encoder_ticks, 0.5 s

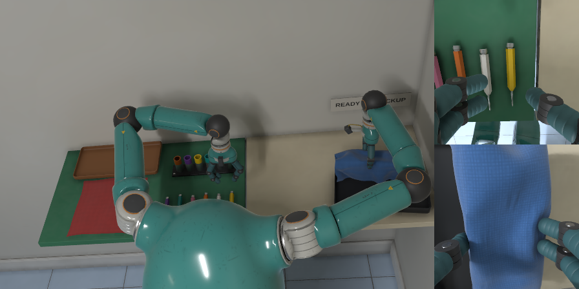R joints 87 84 -52 90 -85 98 -157, 520 -398 114, 1 0 -100, 100 9 1, 62, tips 0 -42 145, 12 38 147, -12 38 147. L joints 117 52 -71 122 -75 92 13, 360 53 126, 0 3 -100, 10 -99 -3, 36, tips 0 27 146, 12 -26 147, -12 -26 147. Torso joints 419. Base. Camera -727 -372 1428, 66 26 -70, 23 -96 -14
3036,3008,1460,3073,1082,3165,260,62,0,-42,145,12,38,147,-12,38,147,3379,2635,1243,3439,1197,3091,2196,36,0,27,146,12,-26,147,-12,-26,147,419,0,0,2048

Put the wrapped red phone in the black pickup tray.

3022,3010,1458,2991,1062,3151,176,48,0,-24,143,12,22,144,-12,22,144,3379,2635,1243,3440,1197,3091,2196,37,0,28,145,12,-27,147,-12,-27,147,419,0,0,2048
